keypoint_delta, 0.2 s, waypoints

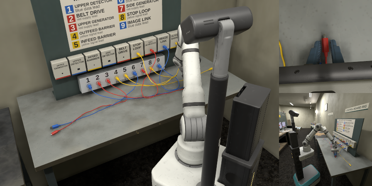R 297 920 1500, 47 87 18, 36 0 -93, 21. Base. Camera 936, -3 54 84, 100 6 0

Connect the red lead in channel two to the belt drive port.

R500500500507500481492501520 B500500500
